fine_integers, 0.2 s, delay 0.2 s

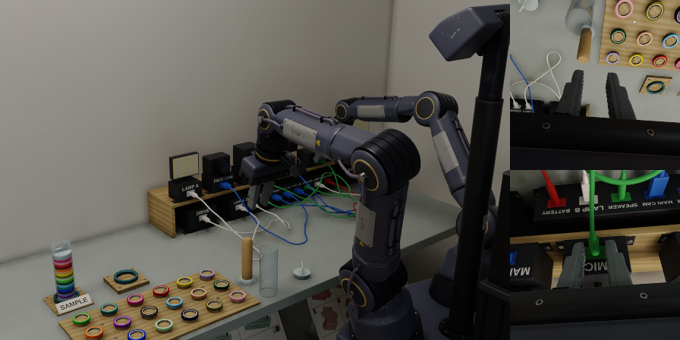R 718 -269 938, 54 0 -84, 0 100 -1, 22. L 338 290 1047, 31 -1 -95, 1 100 0, 25. Base. Camera -702 1105 1593, 74 -58 -34, -61 -79 0
71820,-26875,93767,-40,25733,-68,2215,33758,28961,104733,78,28296,-73,2482,0,0,0

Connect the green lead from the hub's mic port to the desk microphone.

70929,-26823,93841,-12,25360,18,2215,33771,28956,104730,77,28294,-82,2482,-9,1,0
